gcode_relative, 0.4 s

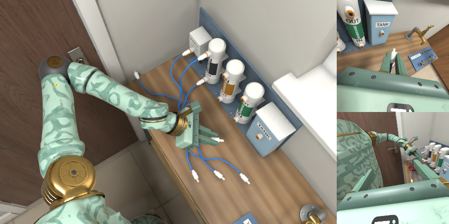R 310 -88 366, -21 98 -7, 98 21 3, 110. L 445 237 228, 65 -46 -60, -48 -86 15, 14. Base. Camera 248 21 1103, 12 37 -92, 90 -43 -6

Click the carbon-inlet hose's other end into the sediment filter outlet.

T2 G91 G1 X25.7 Y49.1 Z-0.8 A-2.7 B1.7 C15.8 S0.0
